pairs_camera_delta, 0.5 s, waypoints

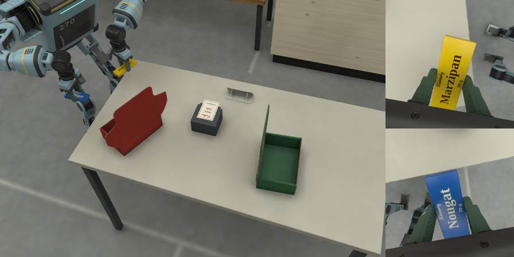R -529 -152 1790, 8 61 78, -32 76 -56, 44. L -340 -310 1969, 7 61 79, -72 -52 46, 42. Base. Camera 1445, -7 -62 -78

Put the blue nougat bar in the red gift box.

R: position x=+0 y=+2 z=+0 rotation rx=-0.2 ry=-0.2 rz=+0.2 grip=-2 | L: position x=+1 y=+2 z=+0 rotation rx=+0.1 ry=+0.0 rz=+0.0 grip=-3 | base forward=+87 left=-79 turn_left=-0.6
